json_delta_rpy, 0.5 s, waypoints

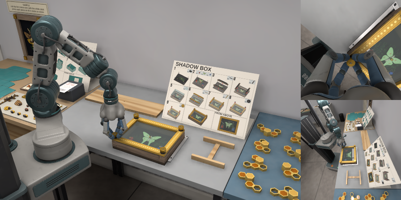R 323 -43 75, -2 -1 -100, 25 -97 1, 18, tips 0 -18 156, 17 0 156, 0 19 157, -20 0 157. Base. Camera -345 -940 846, 62 62 -48, 69 -72 -4

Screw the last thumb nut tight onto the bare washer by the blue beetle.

{"arm": {"position": {"x": 4.9, "y": -1.2, "z": 14.1}, "rotation": {"roll": -3.0, "pitch": 4.9, "yaw": -0.3}, "grip": 0.02, "thumb": {"thumb_x": 0.0, "thumb_y": 23.0, "thumb_z": -14.0}, "index": {"index_x": -34.9, "index_y": 0.0, "index_z": -24.9}, "middle": {"middle_x": 0.0, "middle_y": -37.6, "middle_z": -26.9}, "ring": {"ring_x": 36.9, "ring_y": 0.0, "ring_z": -26.0}}, "base": {"forward": -0.1, "left": 0.0, "turn_left": 0.0}}
